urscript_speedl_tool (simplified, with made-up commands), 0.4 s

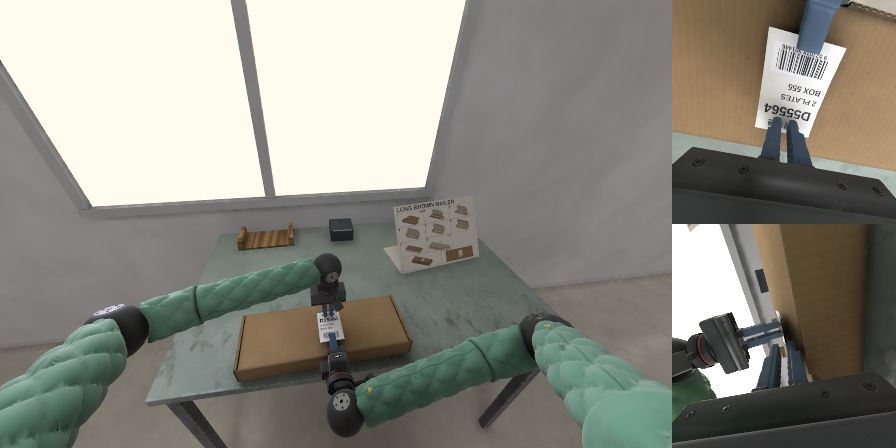R -11 710 429, -16 21 97, 3 98 -21, 10. L -27 712 529, 0 100 0, -99 0 -16, 10. Base. Camera 1650, 0 55 83, 100 0 0

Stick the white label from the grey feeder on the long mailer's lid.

right: speedl(in_tool([0.004, 0.019, -0.128, -0.03, 0.00, -0.01]), a=5)
right: rq_move(232)
left: speedl(in_tool([0.001, 0.000, -0.001, 0.00, 0.00, 0.00]), a=5)
left: rq_move(232)
set_base([0.000, 0.000, 0.000])
